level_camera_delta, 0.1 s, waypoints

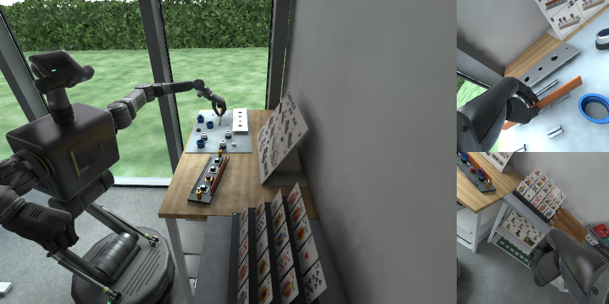R -401 486 352, 0 100 0, 100 0 0, 0, tips 21 44 80, 17 48 125, 6 43 74, -10 40 66, -22 39 59. L -68 608 1350, 9 100 0, -100 9 4, 0, tips 15 -39 124, 23 -53 125, 6 -53 125, -10 -40 60, -21 -40 54. Base. Camera 654, -1 55 83, 100 3 0

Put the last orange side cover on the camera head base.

R500500499500499499500t501501501i500500500m500500500r500500500l500500500 L500461500500500500501t501490497i499505498m500504498r500499497l500500498 B500500500
